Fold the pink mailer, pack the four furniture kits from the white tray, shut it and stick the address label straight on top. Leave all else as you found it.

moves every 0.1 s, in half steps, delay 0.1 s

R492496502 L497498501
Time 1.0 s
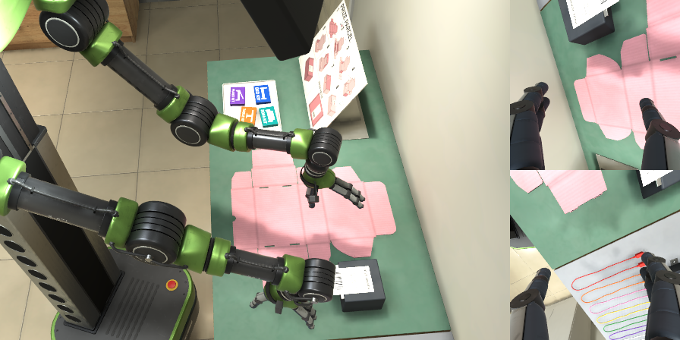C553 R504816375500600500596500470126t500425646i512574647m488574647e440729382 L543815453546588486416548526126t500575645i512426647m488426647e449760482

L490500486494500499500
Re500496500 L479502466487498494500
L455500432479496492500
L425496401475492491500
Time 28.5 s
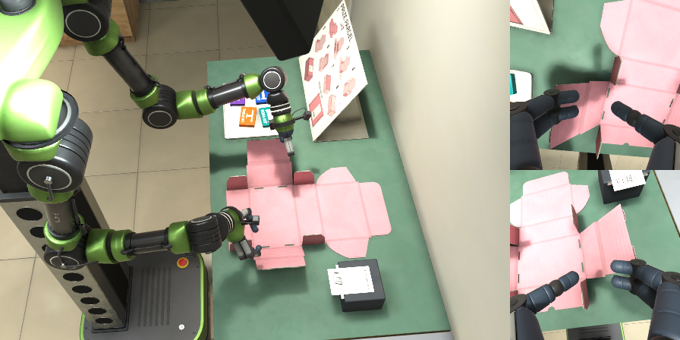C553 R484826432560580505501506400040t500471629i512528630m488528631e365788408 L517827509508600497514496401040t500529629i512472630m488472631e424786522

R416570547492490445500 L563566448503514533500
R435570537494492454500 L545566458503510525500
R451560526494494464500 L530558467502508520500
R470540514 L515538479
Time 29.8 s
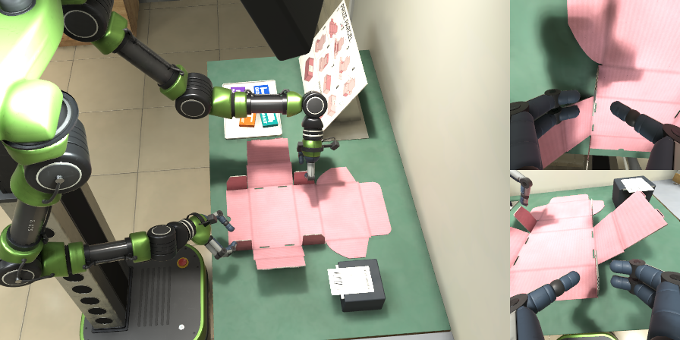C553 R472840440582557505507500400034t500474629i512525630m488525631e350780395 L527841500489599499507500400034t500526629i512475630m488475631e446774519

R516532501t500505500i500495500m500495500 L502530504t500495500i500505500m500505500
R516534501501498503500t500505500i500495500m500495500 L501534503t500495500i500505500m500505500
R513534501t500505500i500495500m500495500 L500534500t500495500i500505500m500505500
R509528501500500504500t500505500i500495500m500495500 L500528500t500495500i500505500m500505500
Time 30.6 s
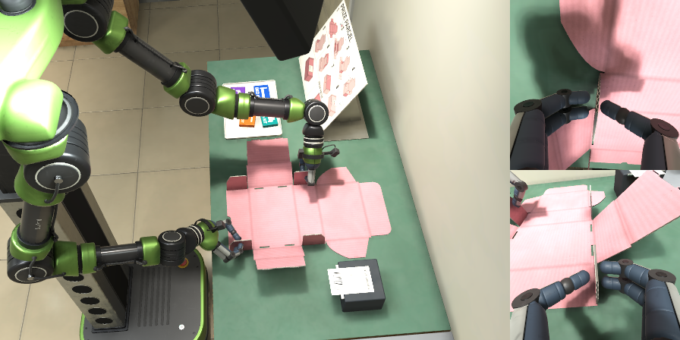C553 R476848440580559505507500400010t500486629i512513630m488514631e355783398 L527850500489599499507500400010t500514629i512487630m488487631e448772519

Rt500505500i500495500m500495500 Lt500495500i500505500m500505500
Rt500505500i500495500m500495500 Lt500495500i500505500m500505500
Rt500505500i500495500m500495500 Lt500495500i500505500m500505500
Rt500501500i500499500m500499500 Lt500499500i500505500m500502500
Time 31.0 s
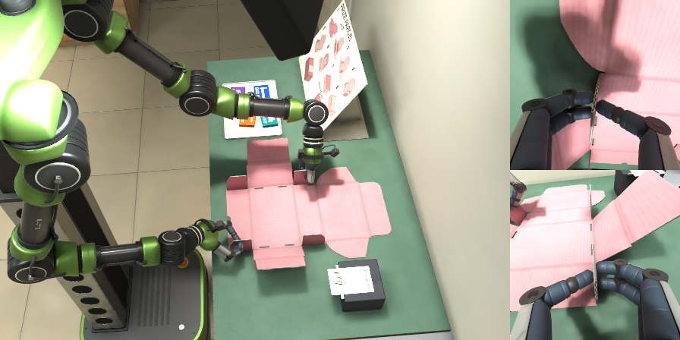C553 R476848440580559505507500400000t500491630i512509631m488508631e355783398 L527850500490599499507500400000t500509630i512492631m488492631e448772519

Rt500504496i500497497m500497497 Lt500496497i500503498m500504498
Rt500509492i500493495m500493495 Lt500491493i500506495m500507495
Rt500512490i500490494m500491494 Lt500487490i500509493m500510493
Rt500511492i500491495
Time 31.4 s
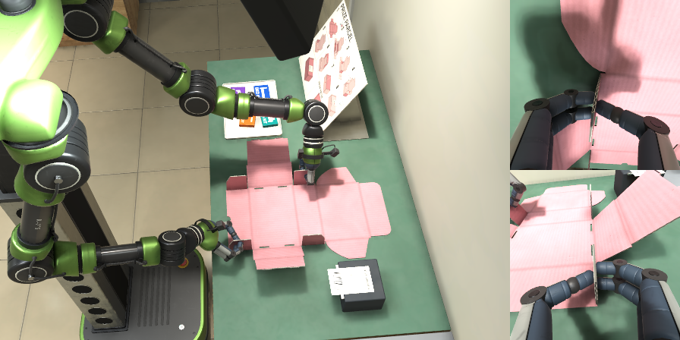C553 R476848440580559505507500400000t500493628i512508630m488507630e355783398 L527850500489599499507500400000t500508628i512493630m488493630e448772519

Lt500488492i500509495
Lt500489493
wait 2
R504496500499498509500 L497496498500500493500
R509492501499498521500 L493492493501500484500
R515486502498498534500 L485490493501500475500
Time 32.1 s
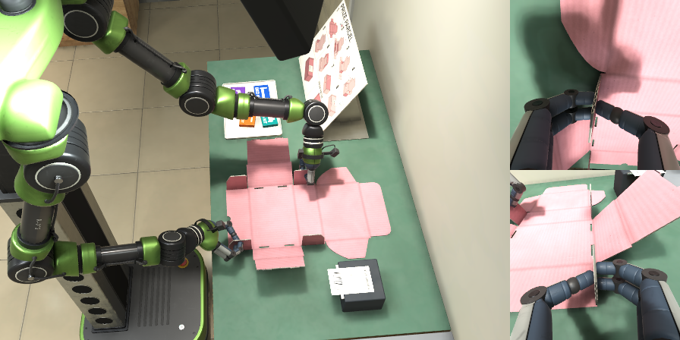C553 R476848440579561505507500400000t500493628i512508629m488507630e355784399 L527850500491600499507500400000t500507628i512493630m488493630e446774519

R520484503497500546500 L480486494502500466500
R525484501495500553500 L476486497504500460500
R531484500493502560500 L474486496503500457500
R533486500494502562500 L474486496503500454500
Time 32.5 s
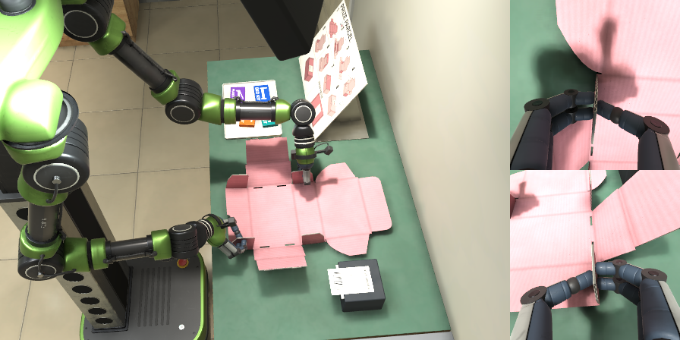C553 R479847440562578505508500400000t500493628i512507629m488508630e364788403 L525848500509600501507500400000t500508628i512493630m488493630e431783519

R535488501496502563500 L473488495503500454500
R537492502496502563500t500510494m500489494 L470490495504500453500
R536496503495500561500 L468492494504502453500
R537498504496500552500 L468494494502502452500i500511493m500509496
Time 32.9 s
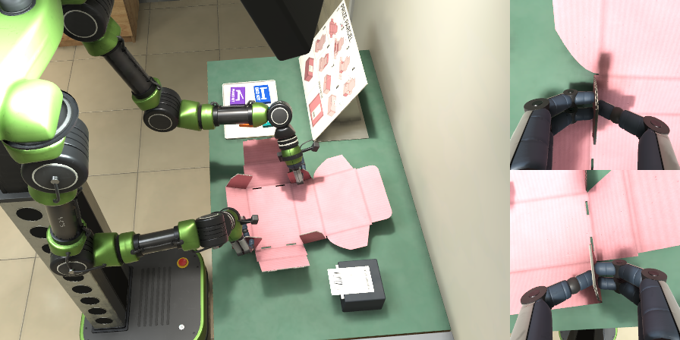C553 R484846440533594502507500400000t500493628i512507629m488509630e384792407 L522846499533594503508500400000t500508629i512492631m488493630e414790519

R536504503497500543500 L468496494502502452500
R536510503498502529500 L468500494502500452500
R536516503498500518500 L470502495503500454500
R535522505 L470504495503500462500
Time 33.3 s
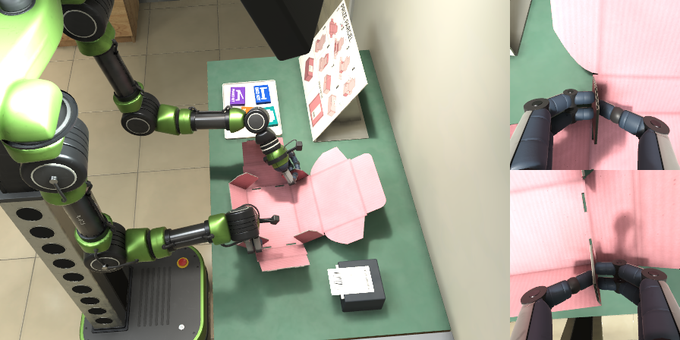C553 R488846440511599500507499400000t500493627i512507629m488508629e399793410 L518845499556583504507500400000t500508629i512492631m488493630e398793519

R533526504 L467508496502502471500
R530530505 L468512494502502478500
R526534504 L468516494501502484500
R521532504 L468520494501502487500
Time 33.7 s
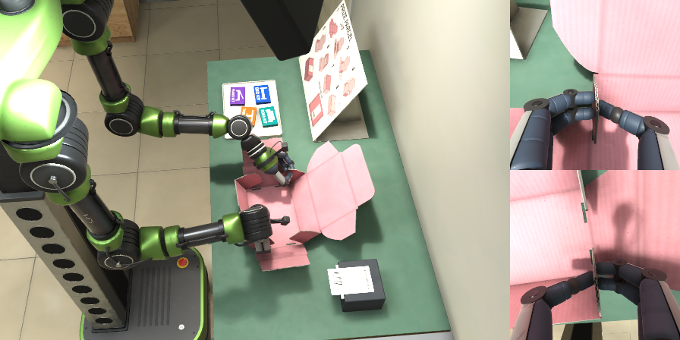C553 R494848441509600500508499400000t500494626i512508630m488508629e406792411 L515845499570572505508500400000t500508629i512492630m488493630e389793520

R515530502 L467524496500502488500
R508524503t500508496i500490494 L465528495502502489500
L465532495502502489500
L468536494501502487500t500488492i500510495m500510494
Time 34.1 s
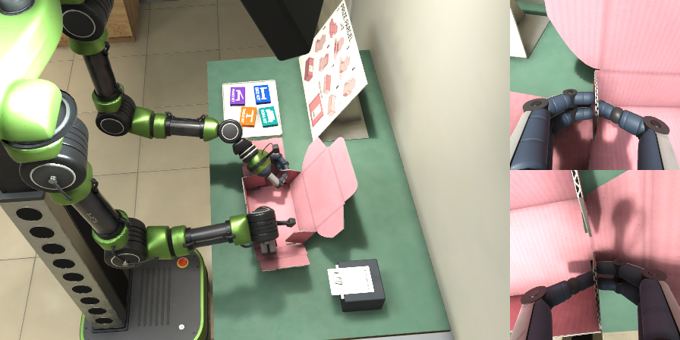C553 R497851441509600499507499400000t500494626i512508630m488508629e408792411 L510846499576565506507500400000t500507628i512492629m488493630e383793520

L473536495501502487500
L482532496501502484500
L488528497501500484500
L495522497502500482500
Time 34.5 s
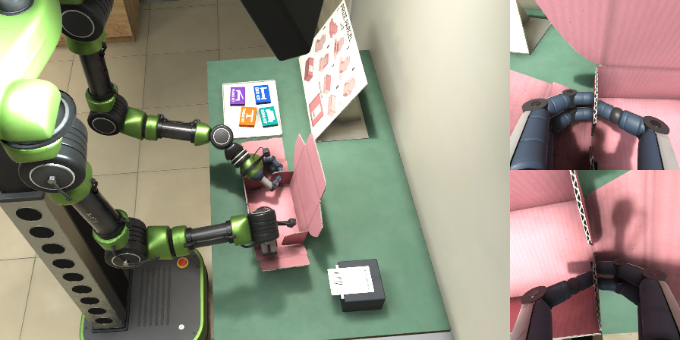C553 R497851441509600499508499400000t500494626i512508630m488508629e408792411 L507849498581559506507500400000t500507627i512491629m488492631e378792521

L497518498502500482500
Rt500508497i500489493
hold
L501516498
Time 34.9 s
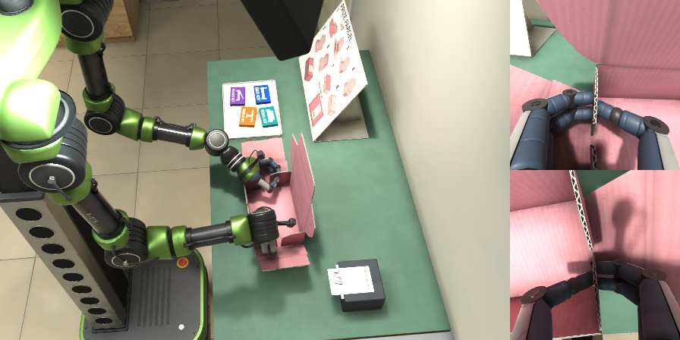C553 R497851441509600499507499400000t500494627i512508630m488508629e408792411 L507849498585552506507500400000t500506627i512491630m488492631e377792521

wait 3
R496510500t500504498i500494496m500495498
R496506500t500500499i500499500m500499500
R496502500t500498500i500501500m500501500
R496492502t500497500i500503500m500503500
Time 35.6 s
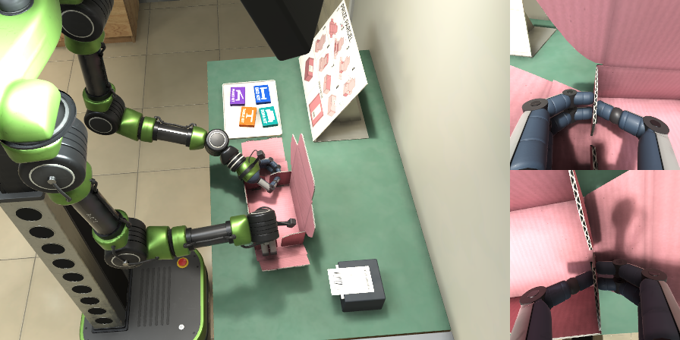C553 R497851441509600500507499400000t500492627i512509630m488509629e408792411 L507849498585552506508500400000t500506627i512492629m488492631e377792521

R494464506t500497500i500504500m500504500
R497434508502500497500t500492501i500509500m500508501
R516412501505502484500t500484502i500516500m500516501
R536404487507504469500t500484502i500515500m500515501
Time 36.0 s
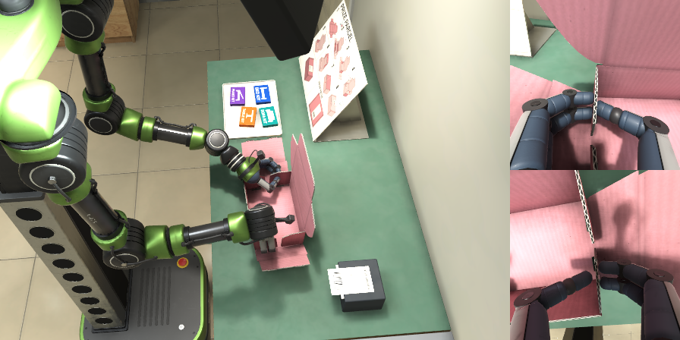C553 R496843442511599501507500400018t500483628i512518630m488517630e407792411 L507849498585552506508500400000t500506627i512492629m488492631e377792521

R552414462512506462500
R557430432518510464500t500494500
R545452394526510474500
R532470366534510483500
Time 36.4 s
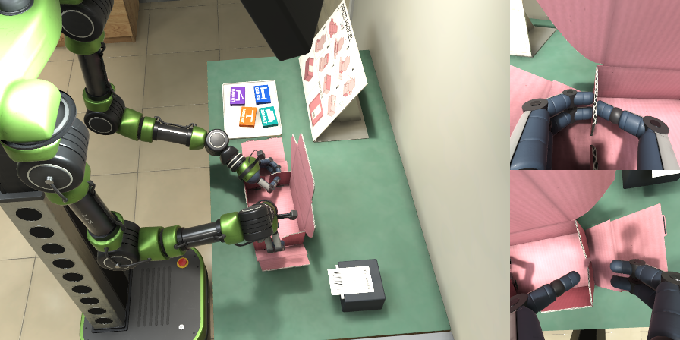C553 R505831433530595508503508400039t500471629i512528631m488528631e404793409 L507849498585552506508500400000t500506627i512492629m488492631e377792521

R521492365546504491500
R518512377558498494500
R518530391567492495500
R521542402570488494500
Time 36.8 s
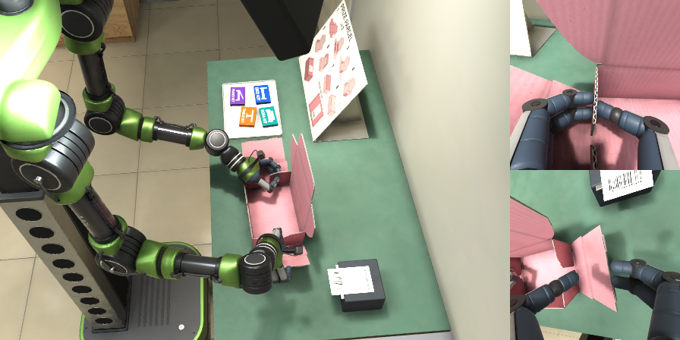C553 R508831413534587535504536407040t500471629i512528631m488528631e409792405 L507849498585552506508500400000t500506627i512492629m488492631e377792521

R518556426566486492500
R514564452559486492500
R507566481546488494500
R503558499535490496500
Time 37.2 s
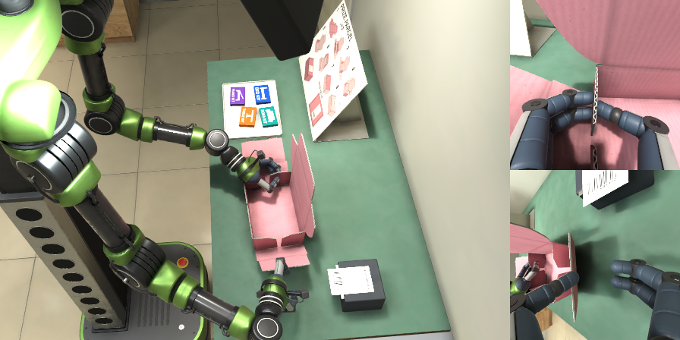C553 R510840404533568565513565425040t500471629i512528631m488528631e422788395 L507849498585553506508500400000t500506627i512491629m488492631e377792521

R500540507
R500522507510496499500
hold
hold
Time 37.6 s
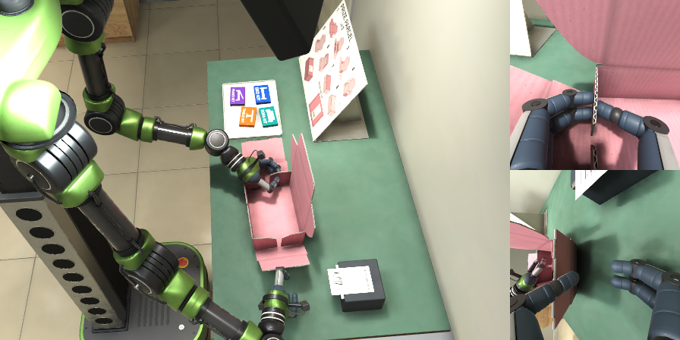C553 R510845405532561572516571432040t500471629i512528631m488528631e428785391 L507849498585552506508500400000t500506627i512491629m488492631e377792521

hold
hold
R499500513
R496498528 L501516498500502496500
R493486541
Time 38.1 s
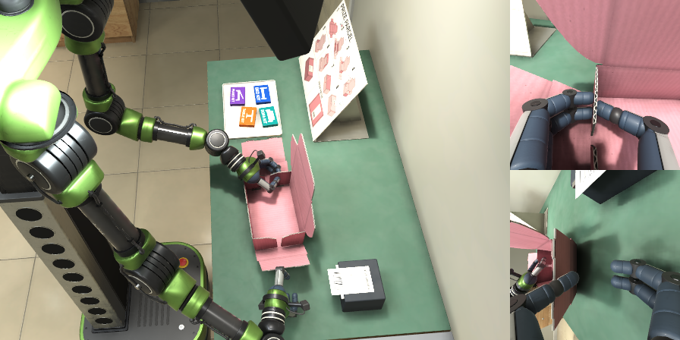C553 R510845407532562572516571432040t500471629i512528631m488528631e427786392 L507849498585552506508500400000t500506627i512491629m488492631e377792521

R493472550502500501500
R491460563504500500500
R489456578506498499500t500500501
R487458593507498500500
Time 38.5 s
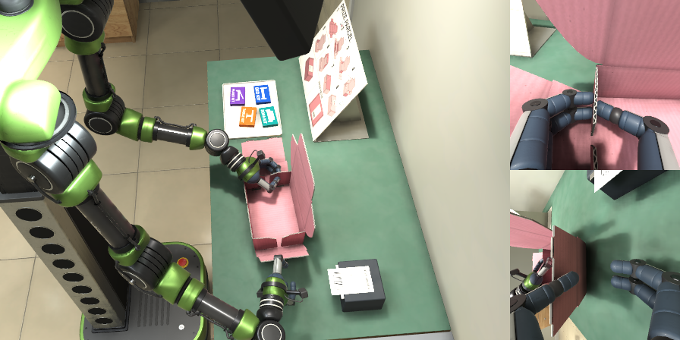C553 R509840415532561573516572433040t500471629i512528631m488528631e421789397 L507849498585552506507500400000t500506627i512491629m488492631e377792521

R487464600507498500500
R485476606508498498500
R486486605508496498500
R489494590506490499500
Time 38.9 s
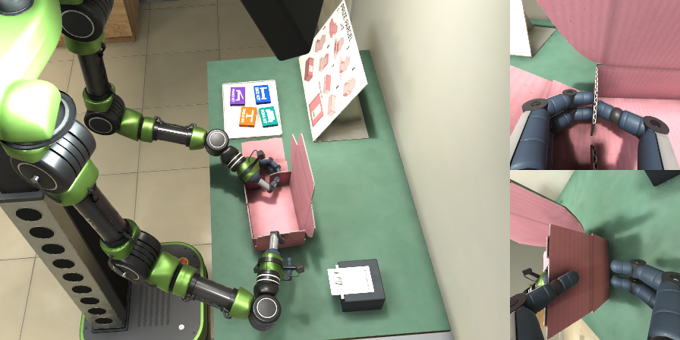C553 R507835432531558576518575436040t500471630i512528631m488528631e414791403 L507849498585552506507500400000t500506627i512492629m488492631e377792521

R492498573501484498500
R496504559498478499500
R498510553497476498500
R499520539492478502500
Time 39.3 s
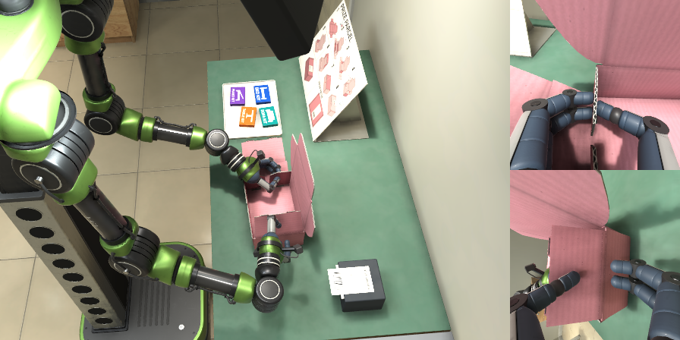C553 R506835442523557578525574438038t500473629i512528631m488528631e416791405 L507849498585552506507500400000t500506627i512491629m488492631e377792521

R499528525485482502500t500497501
R500532512474488505500
R499534506465492504500
R493536503457498504500
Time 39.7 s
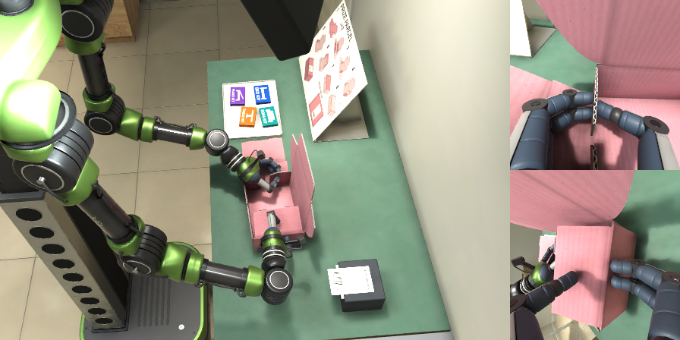C553 R505839445516566573529568432042t500469630i512528631m488528631e420790405 L507849498585552506507500400000t500506627i512492629m488492631e377792521

R488534500451504503500
R490532501446510499500
R493526503443514497500t500502500
R499524506439516492500
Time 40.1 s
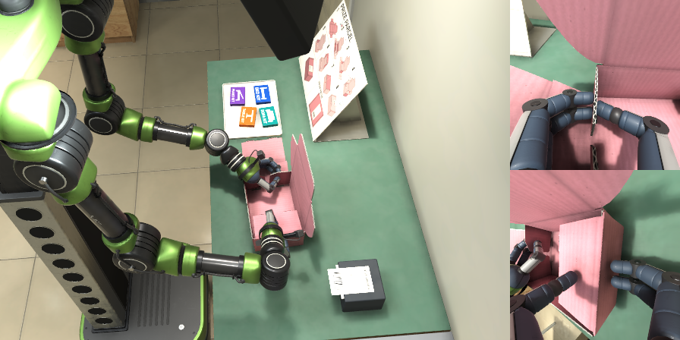C553 R504845445517584551525546415042t500469630i512528631m488528631e414791408 L507849498585552506507500400000t500506627i512492629m488492631e377792521

R503524507437518491500
R506528506438518490500t500502499
R507530504438518490500
R506532501444516491500
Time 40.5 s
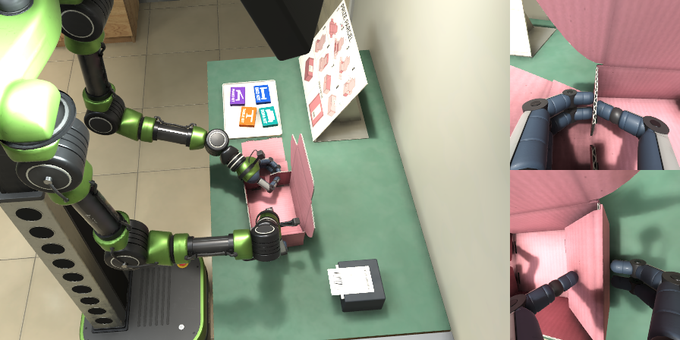C553 R504849445525595518518514403040t500471629i512528631m488528631e408792410 L507849498585552506507500400000t500506627i512492629m488492631e377792521

R504532500453514492500
R504526500468510494500
R503516499t500501501
hold
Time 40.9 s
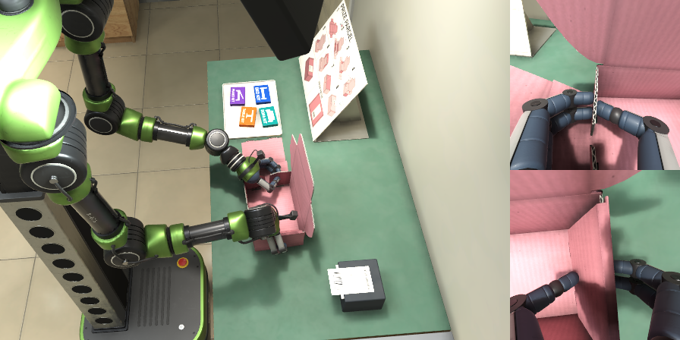C553 R505853445528596496512492401039t500471629i512528631m488528631e407792412 L507849498585553506507500400000t500506627i512492629m488492631e377792521

hold
hold
R500504500496502500500i500496500m500496500
R498504499494502499500i500495500m500495500
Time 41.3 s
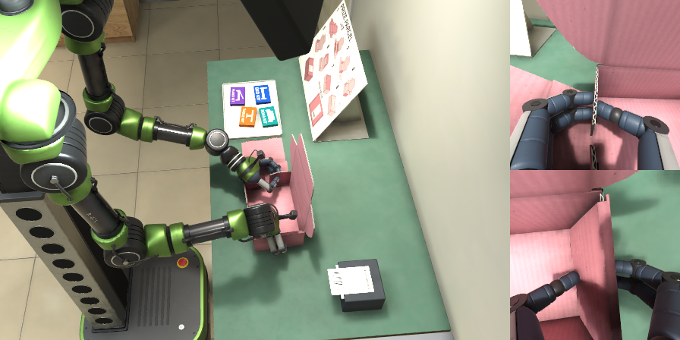C553 R505853445529596495511491401038t500472629i512527630m488527631e407792412 L507849498585553506507500400000t500506627i512492629m488492631e377792521

R499508497491502499500i500495500m500495500
R500510496i500495500m500495500
R503510492i500495500m500495500
R503508492503500499500i500495500m500495500
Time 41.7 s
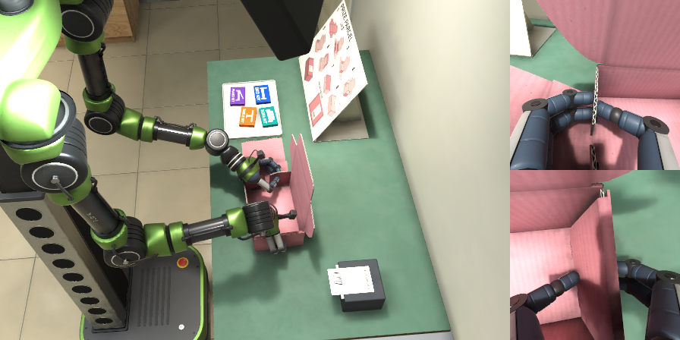C553 R504854444529595491510487401032t500472630i512521631m488521631e407792412 L507849498585553506507500400000t500506627i512492629m488492631e377792521

R502508489515496502500t500503499i500499499m500498499
R502506489527492505500t500511495i500495497m500495497
R502506489539488505500t500517491i500491495m500491495
R504504490545488507500t500514493
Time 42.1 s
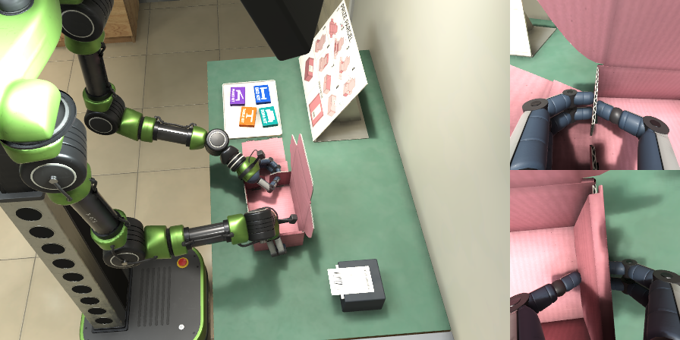C553 R504856443527596503514499401021t500478627i512516628m488516628e407792411 L507849498585553506507500400000t500506627i512492629m488492631e377792521

R504504490548486506500t500513494i500491497m500491497
R505502489550486507500i500492498
R504502490551486506500t500513494i500492499
R504500490551486506500t500513493i500492499m500493499
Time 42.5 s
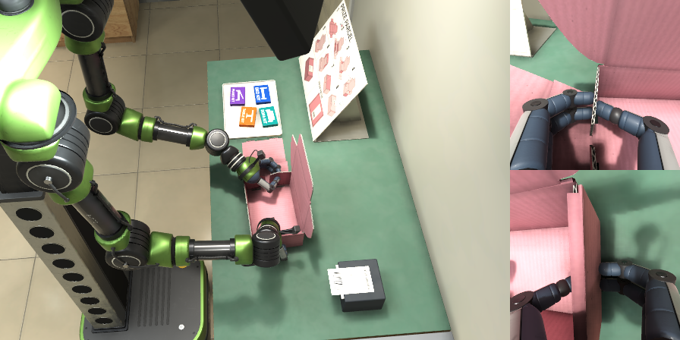C553 R505856443522593530520525405012t500482626i512511626m488511626e411792409 L507849498585553506507500400000t500506627i512492629m488492631e377792521

R503498492546488505500t500513493i500492499m500493499
R503498492537488504500t500512494i500492499m500492499
R503498495526492504500t500513492i500492498
Rt500515490
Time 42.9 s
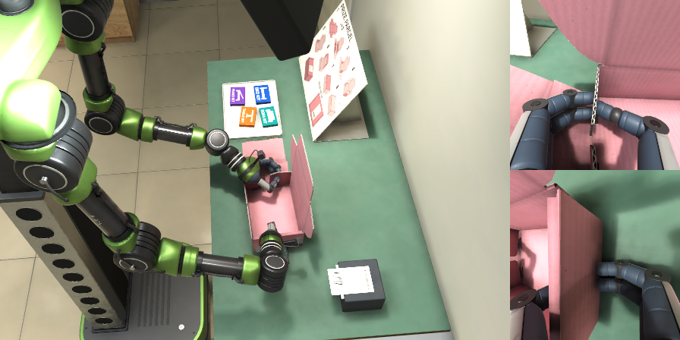C553 R505856442518585550525545415009t500482628i512509627m488508627e418790407 L507849498585553506507500400000t500506627i512492629m488492631e377792521

R502500497506498501500
Rm500494498
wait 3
R500500500500500500500t500517488i500494498m500494499
hold
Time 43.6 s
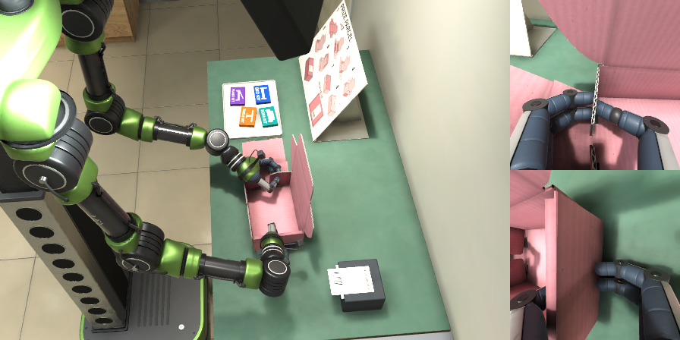C553 R505856442517584551525547415009t500482629i512509627m488508627e418790407 L507849498585553506507500400000t500506627i512492629m488492631e377792521

hold
hold
R500500500500500500500
hold
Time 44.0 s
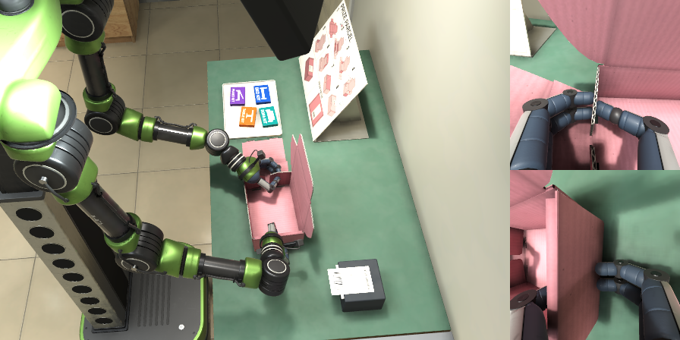C553 R505856442518584551525546415009t500482629i512509628m488508627e418790407 L507849498585553506507500400000t500506627i512492629m488492631e377792521

hold
hold
R501500498494500499500t500512491i500495498m500496499
R502502501482504498500t500504498i500498500m500499500
R502500501469508497500t500499500i500501500m500501500
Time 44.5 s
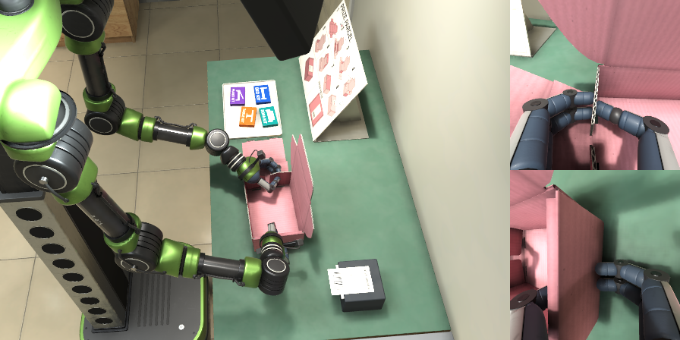C553 R505856442518585549525544414009t500482629i512509628m488508627e417791407 L507849498585553506507500400000t500506627i512492629m488492631e377792521

R501500503459512493500t500498500m500502500
R504498505456514484500t500499500i500502500
R508496505456516472500
R516494508461518461500t500501500i500504501m500504501
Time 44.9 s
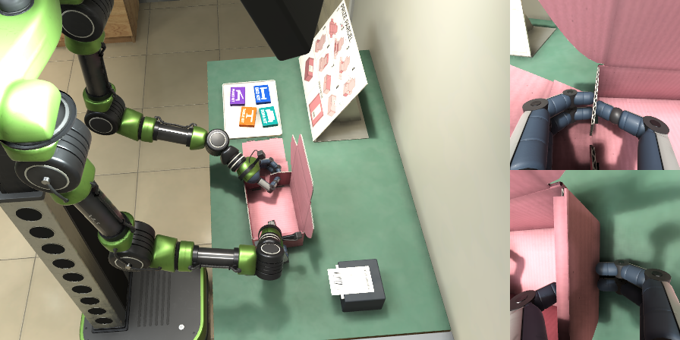C553 R505856442525593528521523405012t500481629i512510628m488510627e409792410 L507849498585553506507500400000t500506627i512492629m488492631e377792521

R525494509469518452500t500502500i500505502m500505502
R530496509481514448500i500505502m500505502
R532498508491508447500t500501501m500504502
R527502505498504454500i500502501
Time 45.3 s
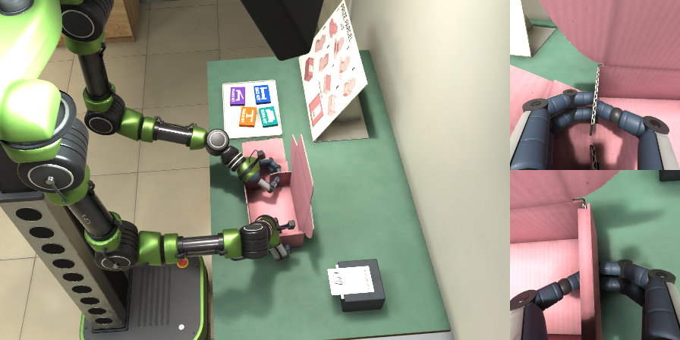C553 R510855443549586509515502401015t500482629i512515629m488515629e400793410 L507849498585553506507500400000t500506627i512492629m488492631e377792521

R521506504503502462500
hold
R506506501501500487500
hold
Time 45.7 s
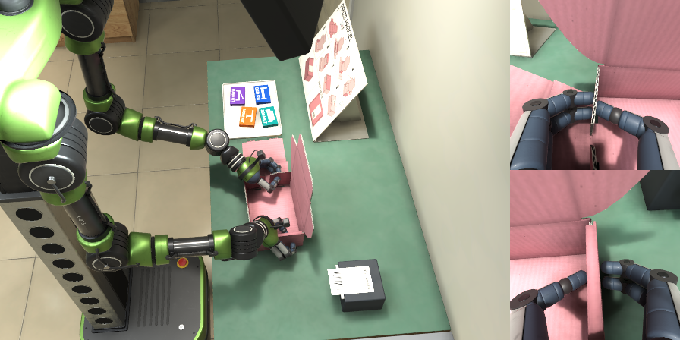C553 R513854443565575509514500401017t500482630i512516630m488516630e397793409 L507849498585553506507500400000t500506627i512492629m488492631e377792521

hold
hold
hold
hold
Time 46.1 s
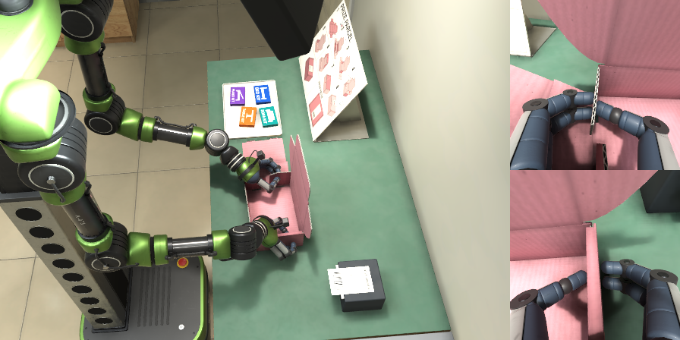C553 R513854444565575509514500401017t500482630i512516630m488516630e396793409 L506850498585552506507500400000t500506626i512492629m488492631e377792521

hold
hold
hold
hold
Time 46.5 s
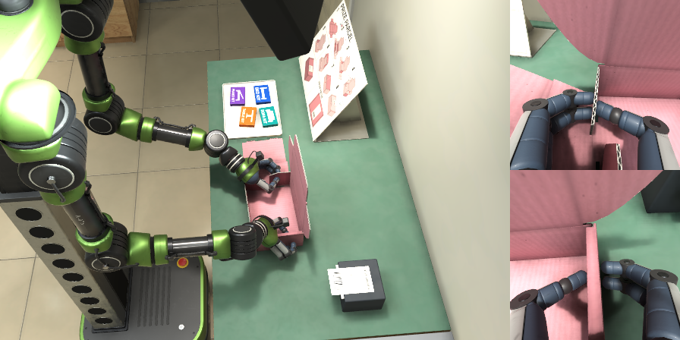C553 R513854444565575509514499401017t500482630i512516630m488516630e396793409 L506850498586551506507500400000t500506627i512492629m488492631e377792521

hold
L503508499t500494497i500506498m500507497
L503506499t500499500i500501500m500501500
L503502499t500501500i500499500m500499500
L501494498t500502500i500498500m500498500
L487470494t500503500i500497500m500497500
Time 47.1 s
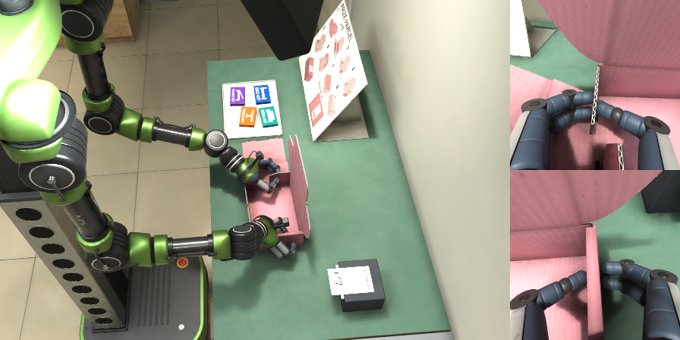C553 R513854444565575509514499401017t500482630i512516630m488516630e396793409 L506850498586551506507500400001t500508627i512490630m488490631e377792521

L471446489499500502500t500507500i500494500m500493499
L460430492496496518500t500516501i500485500m500486499
L461428499491490537500t500518502i500484501m500484500
L470434507488486554500
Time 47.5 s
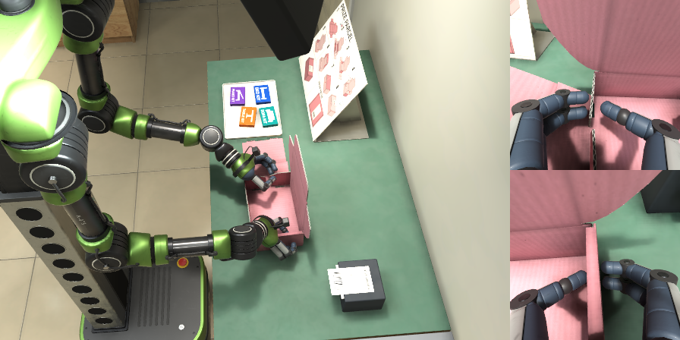C553 R513854443565575509514499401017t500482630i512516630m488516630e396793409 L501840497582557505508498400027t500522628i512478630m488478631e371791522

L478444520484482563500m500494500
L479452541481482564500
L476456568477484559500
L475464605470488547500
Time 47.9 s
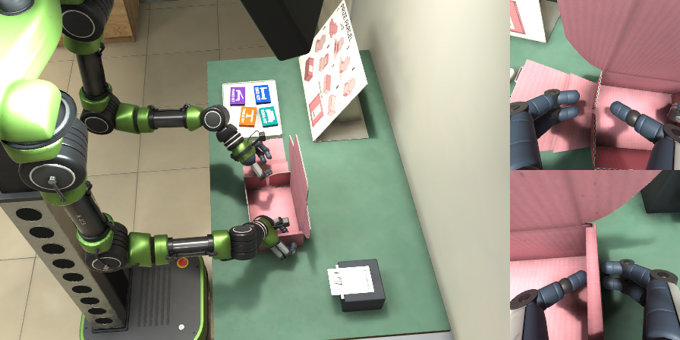C553 R513854443565575509514499401017t500482630i512516630m488516630e396793409 L497832502558581505518493402039t500528629i512472631m488472631e376792520

L477474632462494538500
L481492637451500521500
R500512500 L485510625441508508500
L489530611433512494500
